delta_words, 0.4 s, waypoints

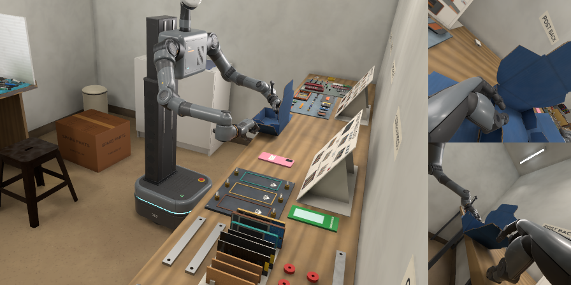R 236 706 1617, 56 70 44, 50 -72 48, 36, tips 17 11 124, 27 82 125, 6 44 75, -13 40 67. L 404 695 1928, -37 17 -91, -91 -25 33, 1, tips 20 -32 123, 24 -54 122, 6 -44 73, -13 -41 66. Base. Camera 1574, 3 43 90, 100 -7 0

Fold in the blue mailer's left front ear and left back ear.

R right 7 up 10 away 11 tipaway 0 close 1t500500500i500500500m500500501r500501500 L right 4 down 11 tipnear 1 tipright 2 open 9t497504500i501490503m500500501r500500500 B500500500
